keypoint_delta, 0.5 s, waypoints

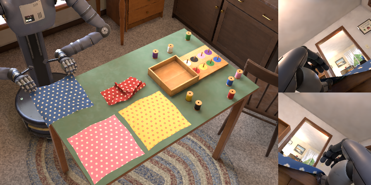R -509 1289 1119, 65 34 -68, 23 -94 -24, 24, tips 15 28 124, 21 67 125, 4 68 125, -12 66 122, -28 67 109. L -340 1289 1244, 45 34 -83, -16 94 30, 22, tips 16 -31 123, 21 -67 125, 4 -69 125, -12 -66 121, -28 -68 109. Base. Camera 1310, 3 75 66, 100 -4 0

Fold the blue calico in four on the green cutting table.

R500496500503488497497511503t500505500i500492500m500492500r500492500l500493500 L503496497501492497499508502t500498501i501506500m500508500r500508500l500509500 B500500500
